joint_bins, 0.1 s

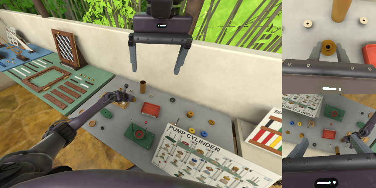R joints 162 6 -116 89 -84 71 159, 376 -7 559, 0 0 -100, 0 100 0, 110. L joints 35 31 -46 72 -28 -27 -127, 680 151 64, 65 -28 -71, -39 -92 0, 38. Torso joints 820. Base. Camera 134 10 710, 67 7 -74, 10 -99 0

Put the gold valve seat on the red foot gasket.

128 128 128 128 128 128 128 255 129 125 126 121 130 131 125 88 128 128 128 128
